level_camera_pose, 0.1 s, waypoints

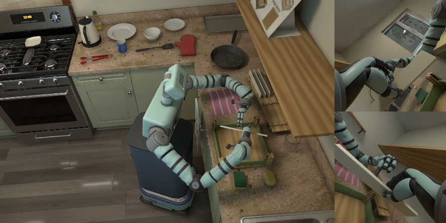R 355 1297 947, 26 75 60, 29 -66 69, 3, tips 13 29 105, 19 44 106, 3 46 105. L 325 1284 989, -15 66 -73, 27 74 62, 54, tips 13 -6 104, 18 -73 106, 4 -72 105. Base. Camera 2421, -5 76 65, 100 7 0
R589824487526575560529434569003t500500500i500500500m500500500 L581821497485566427527574562054t500500500i500500500m500500500 B500500500

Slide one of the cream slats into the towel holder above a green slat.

R589824487526575560530434569000t503515495i498489496m500496498 L582817501485567427527574562054m500499500 B500501499
